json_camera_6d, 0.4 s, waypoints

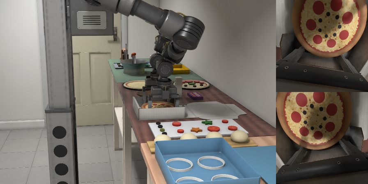R 115 93 1688, -1 96 28, 99 -3 13, 110. L 93 54 1842, 0 98 21, -99 3 -14, 110. Base. Camera 539, 0 -97 -25
{"right": {"position": [0.115, 0.093, 1.688], "rotation": [-0.138, -0.282, 0.949, 0.990, -0.033, 0.135], "gripper": 0.110}, "left": {"position": [0.093, 0.054, 1.842], "rotation": [0.141, 0.203, -0.969, -0.990, 0.033, -0.137], "gripper": 0.110}, "base": [0.000, 0.000, 0.000]}

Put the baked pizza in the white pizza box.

{"right": {"position": [0.113, 0.104, 1.693], "rotation": [-0.138, -0.292, 0.946, 0.990, -0.034, 0.134], "gripper": 0.110}, "left": {"position": [0.093, 0.064, 1.843], "rotation": [0.140, 0.196, -0.970, -0.990, 0.033, -0.136], "gripper": 0.110}, "base": [0.000, 0.000, 0.000]}
